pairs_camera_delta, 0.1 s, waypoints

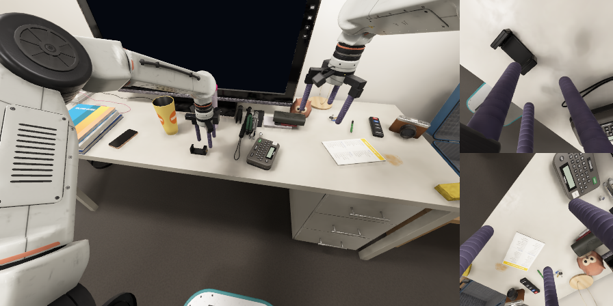R 303 -142 575, 0 70 72, -99 -12 12, 116. L -96 -57 777, 0 70 72, 64 -56 53, 62. Camera 599, 0 -70 -72

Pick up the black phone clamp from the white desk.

R: position x=-1 y=+0 z=+0 | L: position x=-5 y=+36 z=+36 rotation rx=-0.1 ry=+0.0 rz=+0.1
